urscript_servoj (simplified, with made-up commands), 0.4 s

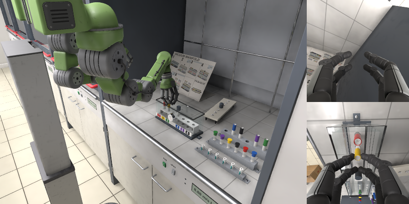R joints -30 30 26 52 104 150 141, 559 20 127, 2 -24 -97, 100 5 1, 11, tips 19 -13 147, 18 13 147, -18 7 144, -18 -7 144. L joints 30 -9 72 71 126 140 36, 509 443 266, 37 20 -91, -50 87 -1, 29, tips 18 22 147, 18 -23 146, -18 -22 146, -18 22 146. Torso joints 832. Base. Camera -170 -800 695, 53 72 -46, 80 -60 -1
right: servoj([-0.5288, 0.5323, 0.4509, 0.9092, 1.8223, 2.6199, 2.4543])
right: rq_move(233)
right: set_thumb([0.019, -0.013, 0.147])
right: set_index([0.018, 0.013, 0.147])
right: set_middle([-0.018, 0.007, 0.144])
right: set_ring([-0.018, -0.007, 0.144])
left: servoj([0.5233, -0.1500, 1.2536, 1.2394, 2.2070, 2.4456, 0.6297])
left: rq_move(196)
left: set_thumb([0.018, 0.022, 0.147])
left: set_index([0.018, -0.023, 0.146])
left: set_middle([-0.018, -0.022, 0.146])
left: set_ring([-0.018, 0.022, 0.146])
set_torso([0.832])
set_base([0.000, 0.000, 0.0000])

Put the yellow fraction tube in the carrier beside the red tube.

right: servoj([-0.5279, 0.5358, 0.4479, 0.9066, 1.8238, 2.6182, 2.4557])
right: rq_move(231)
right: set_thumb([0.019, -0.015, 0.147])
right: set_index([0.018, 0.014, 0.147])
right: set_middle([-0.018, 0.008, 0.144])
right: set_ring([-0.018, -0.007, 0.143])
left: servoj([0.5229, -0.1492, 1.2533, 1.2387, 2.2069, 2.4456, 0.6300])
set_base([0.000, 0.000, -0.0001])
